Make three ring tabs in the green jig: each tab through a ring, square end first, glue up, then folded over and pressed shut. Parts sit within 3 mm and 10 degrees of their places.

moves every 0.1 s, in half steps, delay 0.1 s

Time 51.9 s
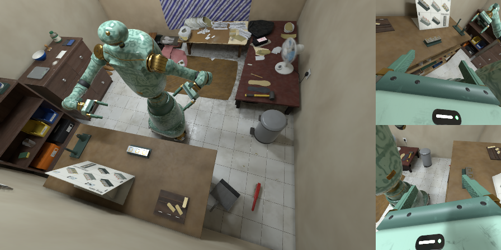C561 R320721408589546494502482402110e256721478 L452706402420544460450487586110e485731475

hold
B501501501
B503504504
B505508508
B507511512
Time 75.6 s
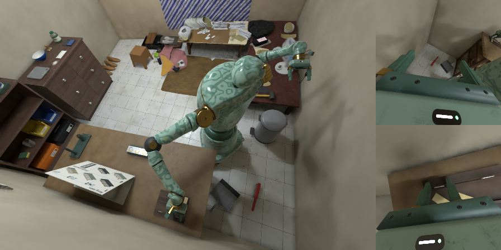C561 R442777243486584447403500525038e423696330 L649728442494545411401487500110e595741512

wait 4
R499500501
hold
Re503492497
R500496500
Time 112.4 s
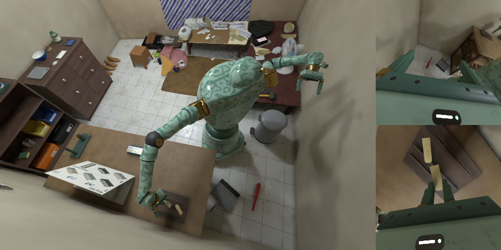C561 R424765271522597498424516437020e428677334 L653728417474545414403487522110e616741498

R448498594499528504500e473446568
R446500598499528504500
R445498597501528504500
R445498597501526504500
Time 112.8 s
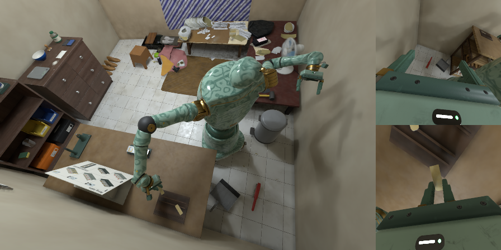C561 R413765291518598492412513454020e423666349 L653728417474545414403487522110e616741498

R445498597500526506500
R445498597500528506500
R445498597500528506500
R445498597499526504500
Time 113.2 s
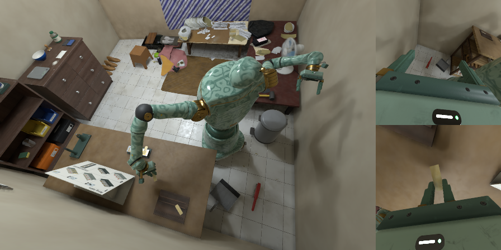C561 R401764312513598488404509473020e422659362 L653728417474545414403487522110e616741498

R445498597499526504500
R445498597500526506500
R445498594500526506500
R445498594500526506500
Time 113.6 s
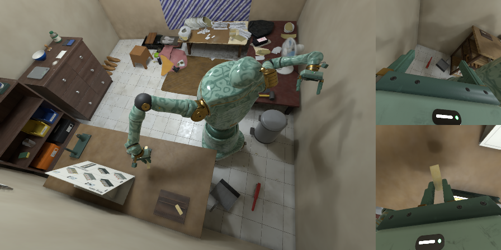C561 R391764330507599484401505489020e421656372 L653728417474545414403487522110e616741498

R446498596499526504500e499494547
R446498596499526504500e499496547
R446496593500528506500
R449498587500530506500
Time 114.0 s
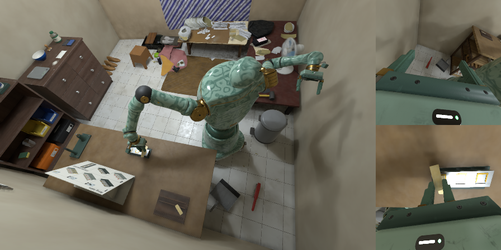C561 R379763350501598482400502509020e420655383 L653728417474545414403487522110e616741498

R455500578500528506500
R466510561500518503500
R475516543
R488522521
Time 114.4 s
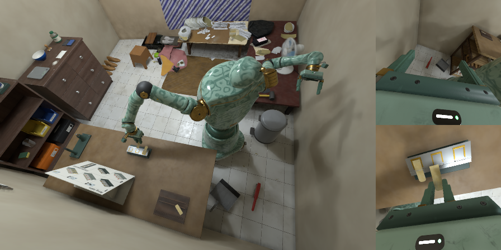C561 R370765366495598482403500526020e419658393 L653728417474545414403487522110e616741498

R496522507
R500516500
hold
hold
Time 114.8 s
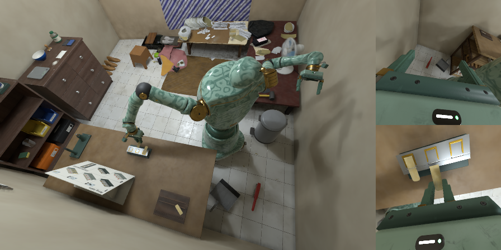C561 R369768367495598482403500525020e417660393 L653728417474545414403487522110e616741498

hold
R500510500
R500520500501500501500
R500518497
R500508494
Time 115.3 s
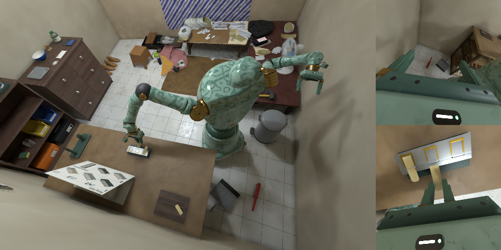C561 R369770367495598483403499525020e416662392 L653728417474545414403487522110e616741498

R498502490
R496500487
R494500483497500500500
R494500480496500501500
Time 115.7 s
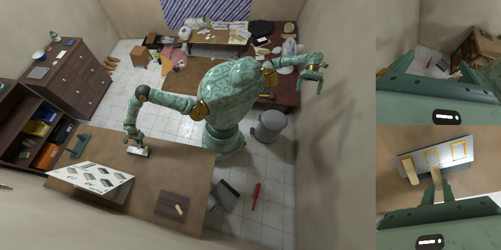C561 R369772365494598483403499525020e415663391 L653728417474545414403487522110e616741498

R494500480496500501500
R495500482496500501500
R497500483494500500500
R497500489494500500500
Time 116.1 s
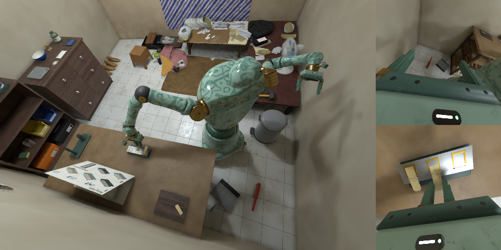C561 R368772360494598480403499525020e414664391 L653728417474545414403487522110e616741498

R498502493494500503500
R499502499494500503500
hold
R500500500
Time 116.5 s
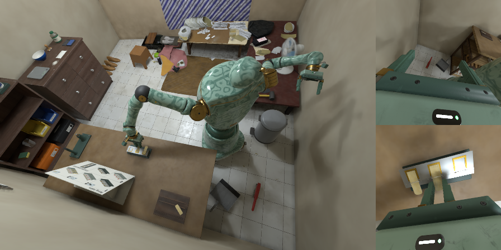C561 R367772359493597475403499525020e414665393 L653728417474545414403487522110e616741498

hold
hold
R501500501500500500510
R501500501500500500509
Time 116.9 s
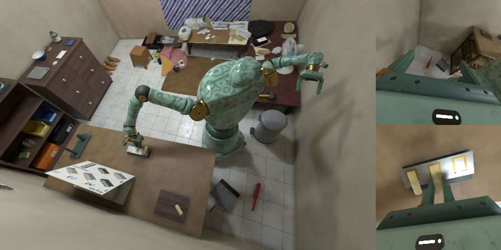C561 R367772359493597476403499525023e414665393 L653728417474545414403487522110e616741498

hold
hold
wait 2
R500484500
R501472496
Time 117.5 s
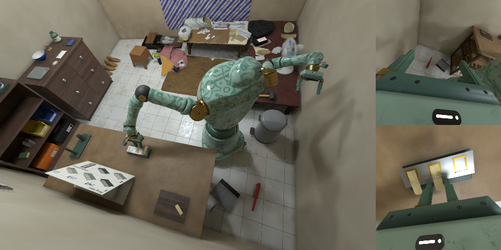C561 R367772359493597476403499525029e415664393 L653728417474545414403487522110e616741498

R514464480500498500500
R530468460499492499500
R547480437499486496500
R557492421497480494500
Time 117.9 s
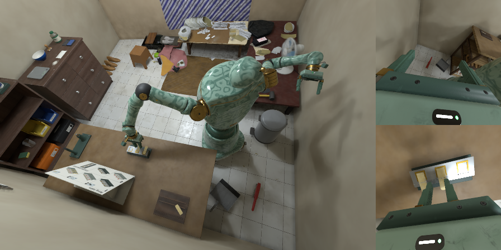C561 R371766355493597475403499523029e417659391 L653728417474545414403487522110e616741498

R562498413497478494500
R565500413497478494500
R565500413499478496500
R562500413497478497500
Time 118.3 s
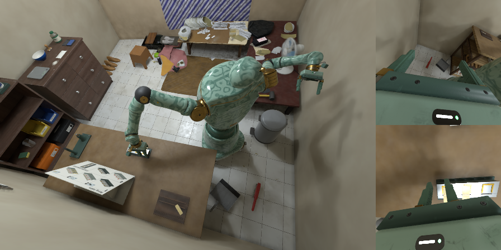C561 R385765335502596474400504506029e419657380 L653728417474545414403487522110e616741498

R565500413497480494500
R565500413497480494500
R564500414497480494500
R564498411496478496500
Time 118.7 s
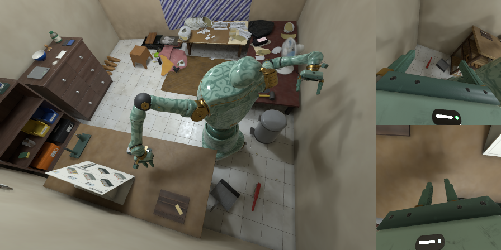C561 R400766316509596473401507490029e420658369 L653728417474545414403487522110e616741498

R565498413496478496500
R564500414497480494500
R564500414497480494500e512518442
R565500413497480497500e513520440
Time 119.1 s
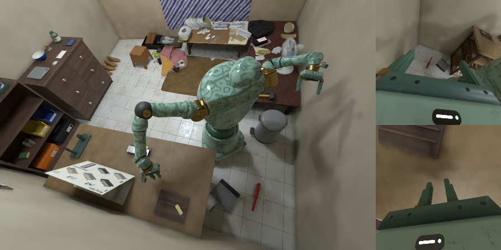C561 R414766297517595474404510475029e422662357 L653728417474545414403487522110e616741498

R564498414497480497500e512526445
R564498414497480494500e510530446
R564500414497480494500
R564498414496478496500
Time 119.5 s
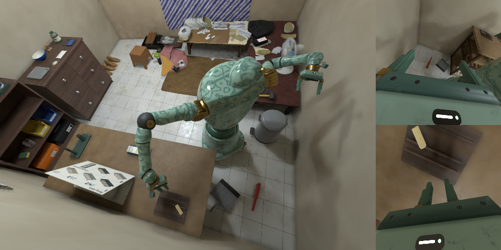C561 R426766280523594476408512462029e424666347 L653728417474545414403487522110e616741498

R558500420496478496500
R553502428496478496500
R539512446497486497500
R525522463
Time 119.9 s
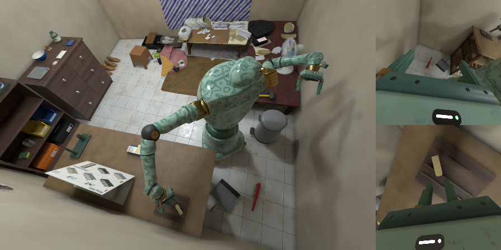C561 R440767262530593479417514446029e429677333 L653728417474545414403487522110e616741498

R512524481
R503522494
R497514500
hold
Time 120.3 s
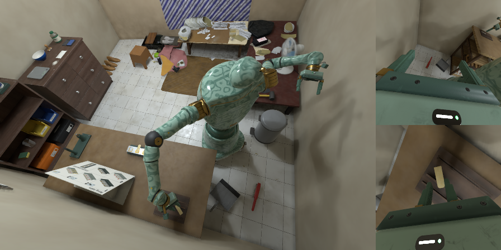C561 R442772258530593479417515445029e430681330 L653728417474545414403487522110e616741498

hold
hold
R500508500
R500516500
R501520501
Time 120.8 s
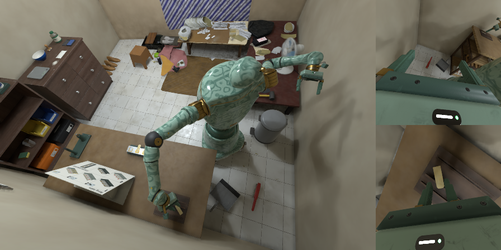C561 R442774258530593478417514445029e429682330 L653728417474545414403487522110e616741498

R503516500501500499500
R500514500
R500510500
hold
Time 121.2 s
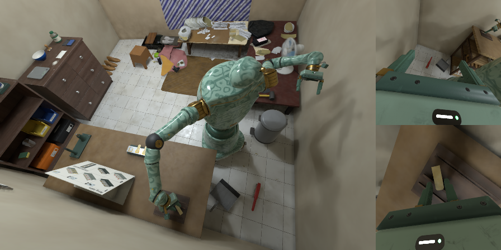C561 R442778258531593479417515446029e430684329 L653728417474545414403487522110e616741498

hold
R499500501
hold
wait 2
R500498500500500500487
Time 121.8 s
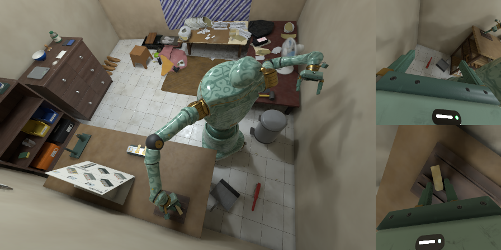C561 R442778258531593479417515446029e430684329 L653728417474545414403487522110e616741498

hold
R500500500
hold
hold
hold
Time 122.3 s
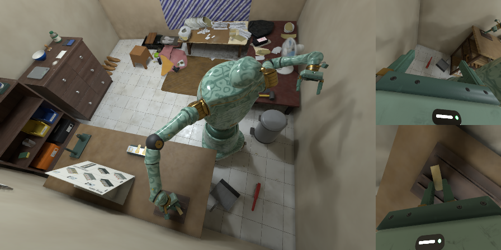C561 R442778258531593479417515446020e430684329 L653728417474545414403487522110e616741498

R500482500
R497464503
R490446516
R478440534500502500500e489448537
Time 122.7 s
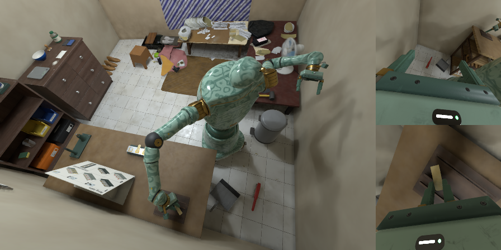C561 R442773259531593479417515446020e429682330 L653728417474545414403487522110e616741498

R460454556500512503500
R443478573500520503500
R435494584500522503500
R432500590500520503500
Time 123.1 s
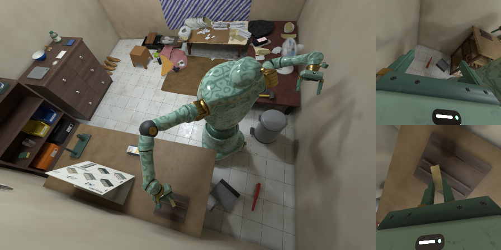C561 R431765273526593474411513456020e423669345 L653728417474545414403487522110e616741498

R431500592501520504500
R429498593501520504500
R429498593500518503500
R431500592500518503500
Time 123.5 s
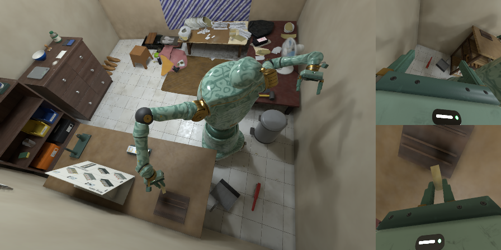C561 R416764293520593470406510469020e419663360 L653728417474545414403487522110e616741498

R431500592501520504500
R431500592501520504500
R429498593499520504500
R428498592499520504500
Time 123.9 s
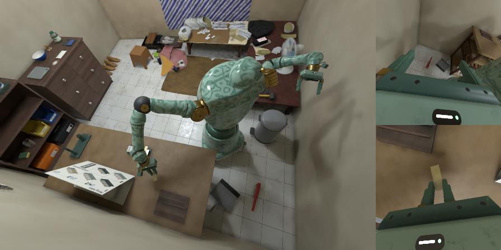C561 R401764312513593467402507483020e417660375 L653728417474545414403487522110e616741498

R431498592500518503500
R432500590500518503500
R431500592500520503500e499500552
R429498590501520504500
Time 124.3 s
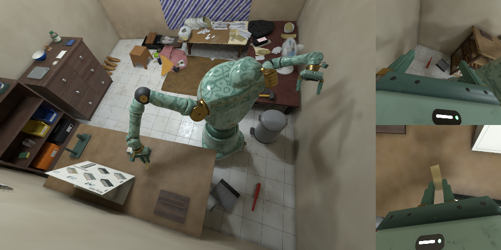C561 R386764332506593464400506497020e417661388 L653728417474545414403487522110e616741498

R429498590500520506500
R432498590499518504500
R432498590500518503500
R431498589500520503500
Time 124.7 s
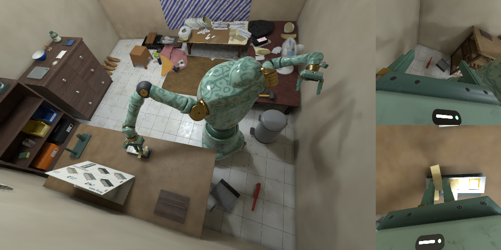C561 R371763351499593463401503511020e417663400 L653728417474545414403487522110e616741498

R435500584499522504500
R439502580499522504500
R451508564500516503500
R465516544
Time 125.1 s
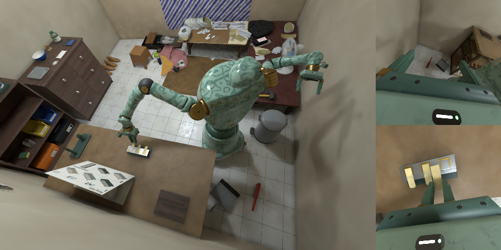C561 R359763367492592463403501524020e416667407 L653728417474545414403487522110e616741498

R482522521
R494524506
R500516500
hold
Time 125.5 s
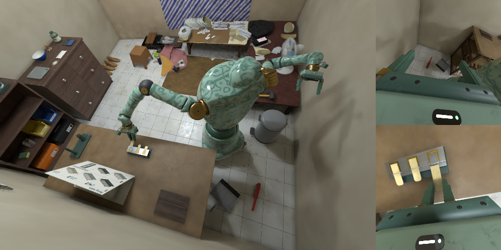C561 R356768371491593463403500526020e414672409 L653728417474545414403487522110e616741498

hold
hold
R500508500501500501500
R499516499
R499516496
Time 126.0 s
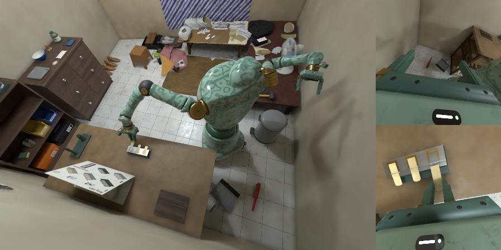C561 R356769371490593464403500526020e414672409 L653728417474545414403487522110e616741498

R497508494
R497502492
R497500486
R497500483499500501500
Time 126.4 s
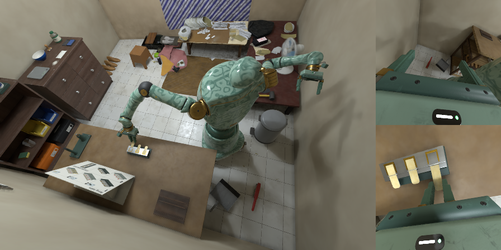C561 R355771369490593464403500526020e413674407 L653728417474545414403487522110e616741498

R495500482496500501500
R494500480494500500500
R494500480494500500500
R497500483496500501500
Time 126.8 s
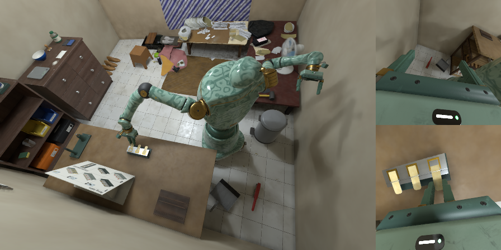C561 R354771365490591461403500526020e412676406 L653728417474545414403487522110e616741498

R497500489496500501500
R498502493496500501500
R500502497494500503500
R500502500496500501500
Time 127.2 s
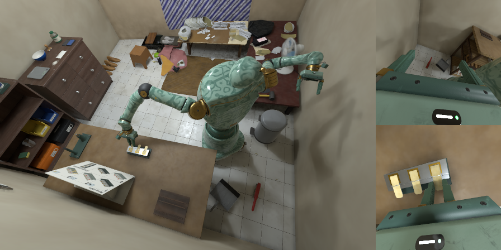C561 R354772363488590458403499525020e412677408 L653728417474545414403487522110e616741498

hold
hold
hold
R500498500500500500510
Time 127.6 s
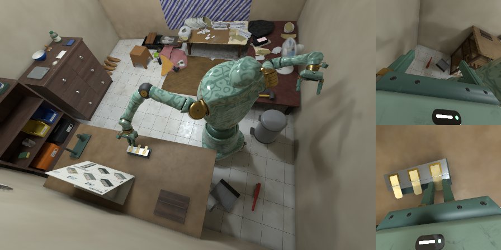C561 R354772363489590457403500525020e412677408 L653728417474545414403487522110e616741498

R500498500500500500509
hold
hold
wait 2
R503500511
